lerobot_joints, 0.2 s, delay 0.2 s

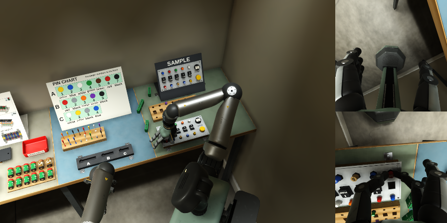R joints 8 119 -5 136 -67 21 97, 352 -401 899, 7 4 -100, 75 65 8, 8, tips 0 -14 144, 23 78 145, 0 11 146, -23 83 144. L joints 127 12 -112 102 -70 33 -92, 484 22 947, 0 0 -100, 0 -100 0, 126, tips 0 76 145, 23 -74 147, 0 -74 147, -23 -74 147. Torso joints 594. Base. Camera 4 425 2385, 23 -55 -80, -92 -38 0
{"right_j1.pos": 7.6, "right_j2.pos": 118.6, "right_j3.pos": -4.7, "right_j4.pos": 135.8, "right_j5.pos": -66.7, "right_j6.pos": 20.7, "right_j7.pos": 97.2, "right_grip.pos": 6, "right_thumb_x.pos": 0.0, "right_thumb_y.pos": -14.2, "right_thumb_z.pos": 144.0, "right_index_x.pos": 23.0, "right_index_y.pos": 77.6, "right_index_z.pos": 145.2, "right_middle_x.pos": 0.0, "right_middle_y.pos": 11.3, "right_middle_z.pos": 145.9, "right_ring_x.pos": -23.0, "right_ring_y.pos": 83.0, "right_ring_z.pos": 143.7, "left_j1.pos": 127.5, "left_j2.pos": 12.4, "left_j3.pos": -111.8, "left_j4.pos": 101.7, "left_j5.pos": -69.7, "left_j6.pos": 33.1, "left_j7.pos": -91.8, "left_grip.pos": 100, "left_thumb_x.pos": 0.0, "left_thumb_y.pos": 75.7, "left_thumb_z.pos": 144.9, "left_index_x.pos": 23.0, "left_index_y.pos": -74.0, "left_index_z.pos": 146.6, "left_middle_x.pos": 0.0, "left_middle_y.pos": -74.0, "left_middle_z.pos": 146.6, "left_ring_x.pos": -23.0, "left_ring_y.pos": -74.0, "left_ring_z.pos": 146.6, "t1.pos": 594.4, "forward.pos": 0.0, "left.pos": 0.0, "turn_left.pos": 0.0}

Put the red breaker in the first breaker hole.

{"right_j1.pos": 7.6, "right_j2.pos": 118.6, "right_j3.pos": -4.8, "right_j4.pos": 135.8, "right_j5.pos": -66.6, "right_j6.pos": 20.6, "right_j7.pos": 97.1, "right_grip.pos": 10, "right_thumb_x.pos": 0.0, "right_thumb_y.pos": -16.4, "right_thumb_z.pos": 144.0, "right_index_x.pos": 23.0, "right_index_y.pos": 78.4, "right_index_z.pos": 145.2, "right_middle_x.pos": 0.0, "right_middle_y.pos": 13.9, "right_middle_z.pos": 146.2, "right_ring_x.pos": -23.0, "right_ring_y.pos": 83.1, "right_ring_z.pos": 144.1, "left_j1.pos": 127.5, "left_j2.pos": 12.4, "left_j3.pos": -111.8, "left_j4.pos": 101.6, "left_j5.pos": -69.8, "left_j6.pos": 33.2, "left_j7.pos": -91.8, "left_grip.pos": 100, "left_thumb_x.pos": 0.0, "left_thumb_y.pos": 75.7, "left_thumb_z.pos": 144.9, "left_index_x.pos": 23.0, "left_index_y.pos": -74.0, "left_index_z.pos": 146.6, "left_middle_x.pos": 0.0, "left_middle_y.pos": -74.0, "left_middle_z.pos": 146.6, "left_ring_x.pos": -23.0, "left_ring_y.pos": -74.0, "left_ring_z.pos": 146.6, "t1.pos": 594.3, "forward.pos": 0.0, "left.pos": 0.0, "turn_left.pos": 0.0}
